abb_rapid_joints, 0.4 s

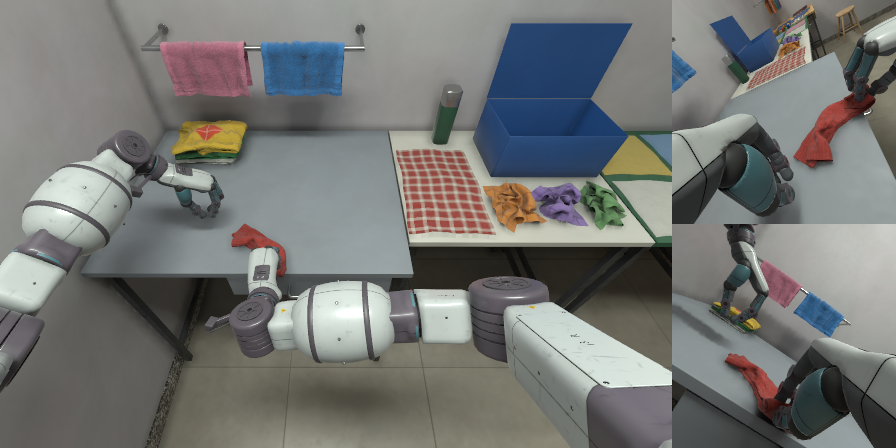R joints 54 13 -97 96 -24 -87 98, 589 172 824, 53 -1 -85, 85 1 53, 0, tips 22 46 153, 30 67 155, 5 65 155. L joints 47 38 -28 66 78 -75 -63, 749 366 872, -1 1 -100, -42 91 1, 4, tips 21 -46 153, 30 -70 154, 6 -70 154. Torso joints 564. Base. Head 0 49. Camera 111 0 1542, 66 0 -75, 0 -100 0
T_ROB_R: MoveAbsJ [54.2,12.5,-96.8,96.2,-24.1,-86.8,98.1], vmax, fine, tool0;
T_ROB_R: g_MoveTo 0.0;
T_ROB_R: Set_thumb [21.5,45.8,153.5];
T_ROB_R: Set_index [30.3,67.5,154.9];
T_ROB_R: Set_middle [5.5,64.9,154.6];
T_ROB_L: MoveAbsJ [47.2,37.9,-28.5,65.7,78.3,-75.4,-63.4], vmax, fine, tool0;
T_ROB_L: g_MoveTo 4.4;
T_ROB_L: Set_thumb [21.0,-45.6,153.2];
T_ROB_L: Set_index [29.8,-70.4,154.1];
T_ROB_L: Set_middle [5.7,-70.4,154.3];
Set_torso [564.4];
Set_base [0.0,0.0,0.0];
Set_head [-0.1,48.6];

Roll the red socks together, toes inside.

T_ROB_R: MoveAbsJ [56.9,13.2,-89.9,97.6,-3.7,-83.8,89.1], vmax, fine, tool0;
T_ROB_R: Set_thumb [23.2,62.1,147.9];
T_ROB_R: Set_index [29.6,56.9,151.0];
T_ROB_R: Set_middle [6.0,60.0,152.4];
T_ROB_L: Set_thumb [21.8,-45.1,153.2];
T_ROB_L: Set_index [29.8,-70.5,154.1];
T_ROB_L: Set_middle [5.7,-70.5,154.3];
Set_base [-0.1,0.1,0.0];
